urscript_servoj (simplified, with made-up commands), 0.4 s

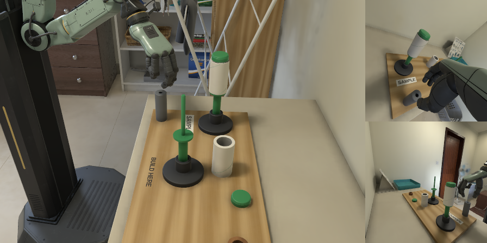R joints 4 -17 140 -21 -91 30, 410 -82 971, 0 0 -100, 76 -65 0, 48, tips 19 23 149, 31 90 150, 8 90 150, -13 48 80. Torso joints 734. Camera 638 -983 1448, -14 81 -57, 98 18 0
servoj([0.0731, -0.3000, 2.4369, -0.3657, -1.5867, 0.5179])
rq_move(149)
set_thumb([0.019, 0.023, 0.149])
set_index([0.031, 0.090, 0.150])
set_middle([0.008, 0.090, 0.150])
set_ring([-0.013, 0.048, 0.080])
set_torso([0.734])

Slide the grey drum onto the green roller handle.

servoj([0.0780, -0.2984, 2.4382, -0.3600, -1.5890, 0.5135])
rq_move(159)
set_thumb([0.019, 0.026, 0.148])
set_index([0.031, 0.087, 0.150])
set_middle([0.008, 0.088, 0.150])
set_ring([-0.013, 0.048, 0.079])
